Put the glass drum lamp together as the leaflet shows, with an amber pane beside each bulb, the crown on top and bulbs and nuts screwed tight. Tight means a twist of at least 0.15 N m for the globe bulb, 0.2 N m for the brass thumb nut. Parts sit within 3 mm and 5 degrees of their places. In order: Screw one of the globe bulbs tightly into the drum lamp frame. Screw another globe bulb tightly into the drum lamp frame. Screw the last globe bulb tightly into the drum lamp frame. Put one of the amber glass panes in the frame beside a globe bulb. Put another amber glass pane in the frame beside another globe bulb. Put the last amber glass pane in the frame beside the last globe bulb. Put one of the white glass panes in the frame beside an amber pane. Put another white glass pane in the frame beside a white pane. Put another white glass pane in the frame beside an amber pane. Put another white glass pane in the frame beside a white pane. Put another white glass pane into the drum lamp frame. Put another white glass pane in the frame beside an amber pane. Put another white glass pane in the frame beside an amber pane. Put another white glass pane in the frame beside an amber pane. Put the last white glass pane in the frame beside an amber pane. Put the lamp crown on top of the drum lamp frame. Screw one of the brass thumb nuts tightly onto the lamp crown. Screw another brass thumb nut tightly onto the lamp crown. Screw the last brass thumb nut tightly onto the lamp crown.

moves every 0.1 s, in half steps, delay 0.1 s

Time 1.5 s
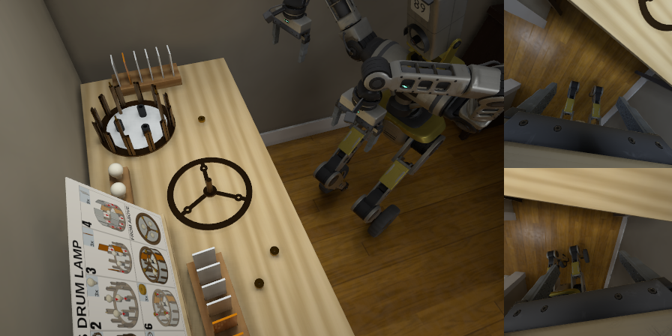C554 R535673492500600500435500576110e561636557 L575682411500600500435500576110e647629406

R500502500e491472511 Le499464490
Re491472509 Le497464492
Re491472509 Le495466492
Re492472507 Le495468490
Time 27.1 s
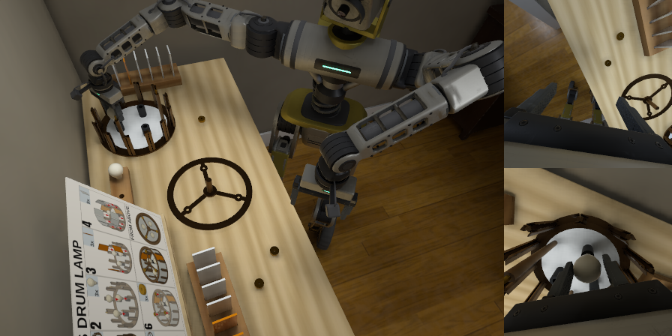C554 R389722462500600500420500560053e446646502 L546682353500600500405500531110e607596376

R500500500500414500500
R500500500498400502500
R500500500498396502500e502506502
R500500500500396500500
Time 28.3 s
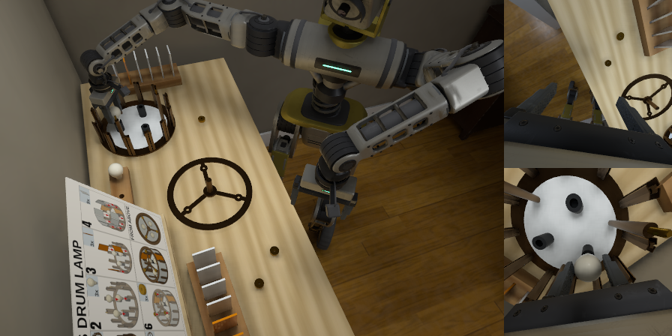C554 R390721462500600500490500400053e446646502 L546682353500600500405500531110e606595376

R500500502500398500500
R500500500500396500500e502504500
R500500500500396500500
R500500500500398500500
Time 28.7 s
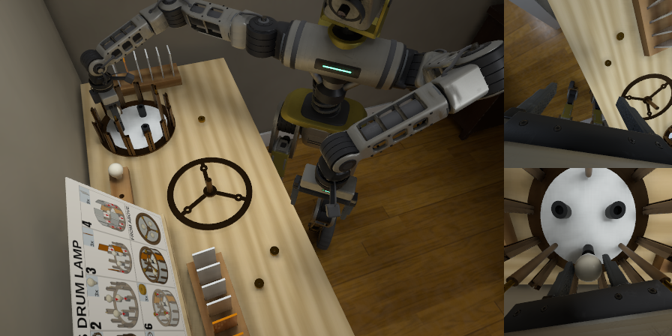C554 R390721462500600500562500422053e446646502 L546682353500600500405500531110e607596376

R500500500500398500500
R500500500500398500500e502502502
R500500500500398500500
R500500500500396500500
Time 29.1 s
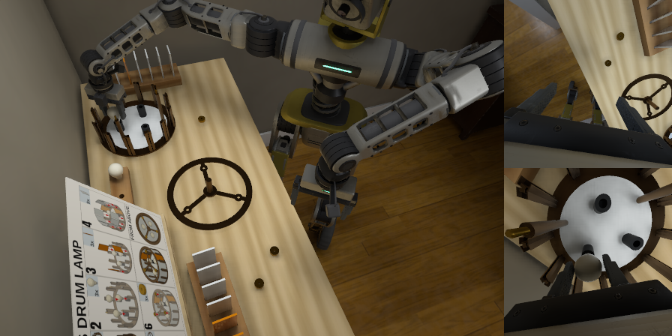C554 R390721462500600500599500486053e446646502 L546682353500600500405500531110e607596376

R500500500498396500500
R500500500498398500500e502504502
R500500500500406500500
R500500500500440500500
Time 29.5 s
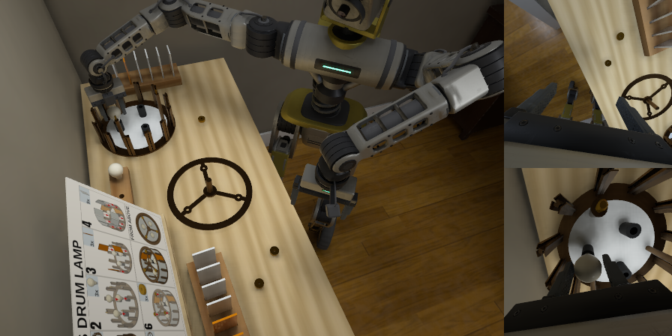C554 R390721462500600499581500559053e446646502 L546682353500600500405500531110e607596376

R500500500500476500460
R500500500500496500460
R500500500500500500460
R500500500500500500490
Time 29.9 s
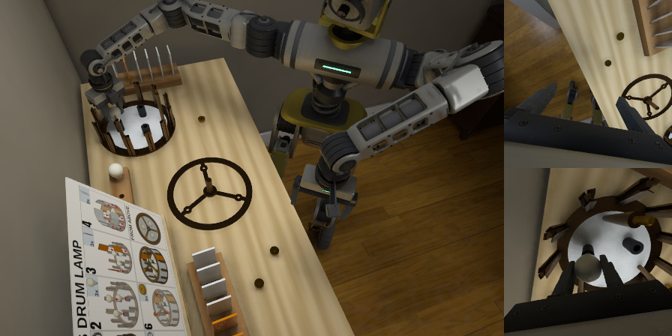C554 R390721462500600500561500579043e446646502 L546682353500600500405500531110e607596376

R500500500500500500490
R500500500500502500490
hold
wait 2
R500500500500544500500
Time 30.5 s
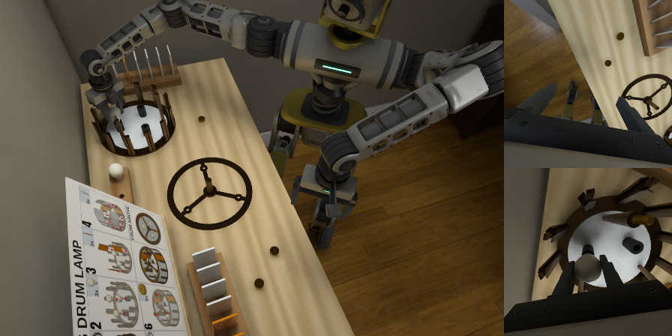C554 R390721462500600500562500579043e446646502 L546682353500600500405500531110e607596376

R500500500500586500500e502504502
R500500500500604500500
R500500500500606500500
R500500500500604500500
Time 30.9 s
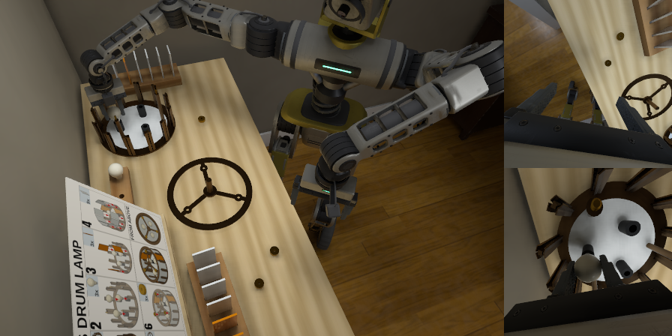C554 R390721462500600499592500538043e446647502 L546682353500600500405500531110e607596376

R500500500500604500500e500500500
R500500500500606498500
R500500500500606498500
R500500500500606498500e500502498
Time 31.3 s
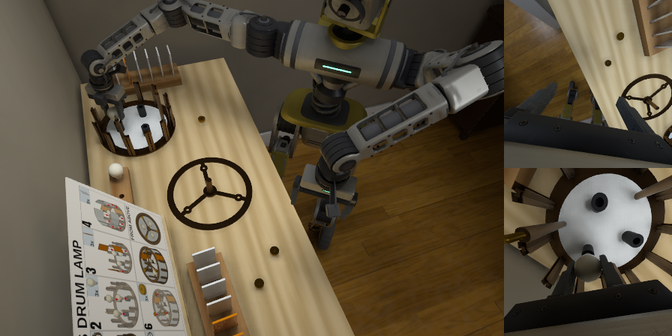C554 R390721462500600500592500462043e446646502 L546682353500600500405500531110e607596376

R500500500500606498500
R500500500500606498500
R498500500500604498500e500502496
R498500500498604498500
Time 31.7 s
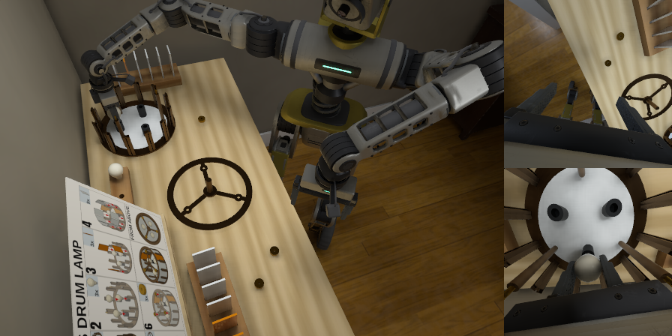C554 R390722462500600500529500404043e446646502 L546682353500600500405500531110e607595376

R498500500498606500500
R498500500498606500500
R498500500498606500500e500504500
R498500500498606500500
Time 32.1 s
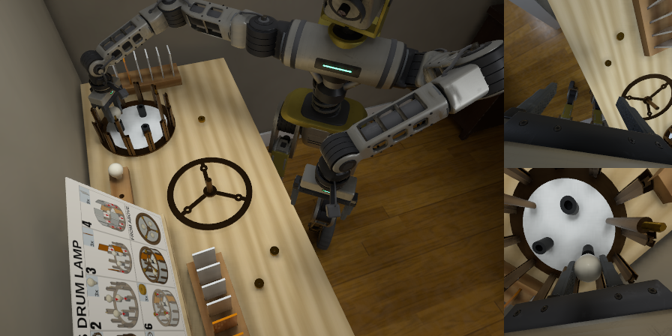C554 R390722462500600500462500408043e446645502 L546682353500600500405500531110e606595376

R498500500498606500500
R498502500500606500500
R498502500500606500500e502502502
R498502502500604500500
